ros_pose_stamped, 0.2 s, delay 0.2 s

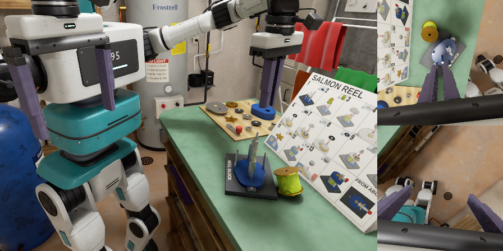R 297 -226 290, 0 0 -100, 0 -100 0, 128. L 538 144 251, 0 0 -100, -40 -91 0, 12. Base. Camera 670 -462 476, -46 76 -45, 85 52 1
right_pose: {position: {x: 0.2965, y: -0.2256, z: 0.2903}, orientation: {x: -1.000, y: 0.000, z: -0.001, w: 0.000}}
right_gripper: {position: 0.1280}
left_pose: {position: {x: 0.5380, y: 0.1439, z: 0.2514}, orientation: {x: -0.978, y: 0.207, z: -0.001, w: 0.002}}
left_gripper: {position: 0.0115}
base: {forward: 0.0000, left: 0.0000, turn_left: 0.000}

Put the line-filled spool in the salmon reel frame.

right_pose: {position: {x: 0.2968, y: -0.2257, z: 0.2902}, orientation: {x: -1.000, y: 0.000, z: 0.000, w: 0.000}}
left_pose: {position: {x: 0.6076, y: 0.1387, z: 0.2068}, orientation: {x: -0.972, y: 0.233, z: -0.015, w: -0.004}}
left_gripper: {position: 0.0825}
base: {forward: -0.0002, left: 0.0000, turn_left: 0.000}
